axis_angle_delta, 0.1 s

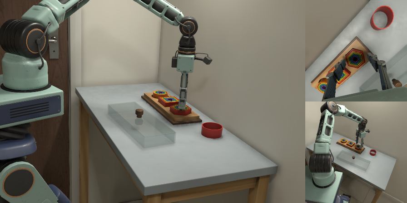R 572 -164 75, 1 0 -100, -76 -65 0, 82. Base. Camera -462 -1088 522, 65 69 -31, 74 -67 6

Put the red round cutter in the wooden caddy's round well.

position: -0.5 -3.4 1.3; rotation: -0.09 -0.14 0.99 6.1
base: 0.0 0.0 0.0
